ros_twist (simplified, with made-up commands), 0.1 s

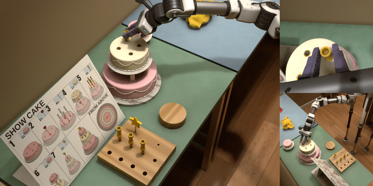R 883 382 241, 54 52 -66, 68 -73 -2, 24. Base. Camera -121 974 1199, 56 -36 -75, -55 -84 -1

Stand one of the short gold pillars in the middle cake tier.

twist: {linear: {x: 0.000, y: 0.000, z: 0.000}, angular: {x: 0.00, y: 0.00, z: 0.00}}
gripper: {position: 0.035}
cmd_vel: {linear: {x: 0.000, y: 0.000}, angular: {z: 0.00}}
